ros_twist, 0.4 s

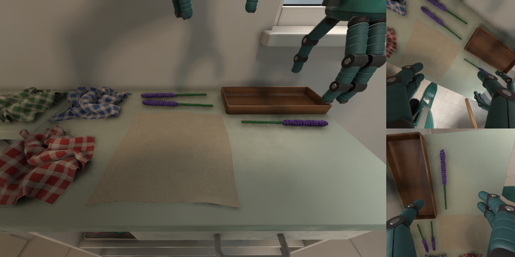R 457 -229 939, 1 0 -100, -100 1 -1, 104, tips 0 -61 146, 12 60 147, -12 60 147. L 475 -41 1045, 2 -2 -100, 45 -89 2, 105, tips 0 62 146, 12 -60 146, -12 -60 146. Base. Head 0 42. Camera 192 0 1049, 74 0 -67, 0 -100 0

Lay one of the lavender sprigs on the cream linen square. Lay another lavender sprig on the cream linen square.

right_twist: {linear: {x: 0.016, y: 0.006, z: -0.034}, angular: {x: 0.00, y: 0.00, z: 0.00}}
right_gripper: {position: 0.089}
right_thumb: {thumb_x: 0.000, thumb_y: 0.016, thumb_z: 0.000}
right_index: {index_x: 0.000, index_y: -0.015, index_z: 0.000}
right_middle: {middle_x: 0.000, middle_y: -0.015, middle_z: 0.000}
left_twist: {linear: {x: 0.055, y: 0.035, z: -0.100}, angular: {x: -0.02, y: -0.03, z: 0.63}}
left_gripper: {position: 0.088}
left_thumb: {thumb_x: 0.000, thumb_y: -0.020, thumb_z: 0.000}
left_index: {index_x: 0.000, index_y: 0.015, index_z: 0.000}
left_middle: {middle_x: 0.000, middle_y: 0.015, middle_z: 0.000}
cmd_vel: {linear: {x: 0.000, y: 0.000}, angular: {z: 0.000}}
head: {pan: 0.00, tilt: 0.00}
